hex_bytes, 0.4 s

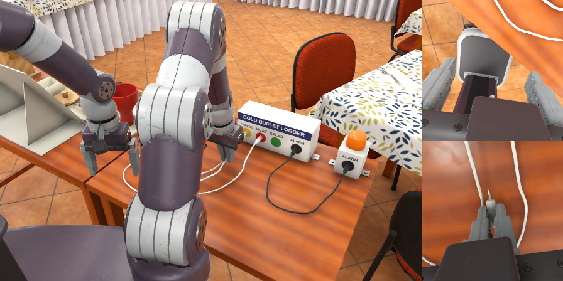R 35 624 777, 13 97 21, 85 0 -52, 10. L -244 550 640, 0 100 0, 100 0 -4, 94. Base. Camera 674, -1 59 81, 100 2 0

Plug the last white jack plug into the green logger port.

AD8B988687E980B815FFF800801800800800800000800800800
